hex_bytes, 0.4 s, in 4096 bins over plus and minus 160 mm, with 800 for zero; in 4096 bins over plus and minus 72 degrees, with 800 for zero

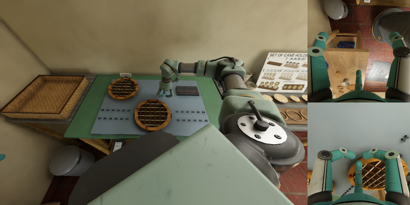R 80 577 502, 0 100 0, -2 0 -100, 18, tips 0 -17 132, 15 8 133, -15 8 132. L -515 328 10, 0 100 0, 86 0 51, 142, tips 0 82 147, 71 -41 147, -71 -41 147. Base. Head -30 53. Camera 644, 0 80 60, 100 0 0

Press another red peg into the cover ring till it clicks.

C7E598879800800800DF58008008008008008008008008007FF8087FD800800800000800800800800800800800800800800800800800800
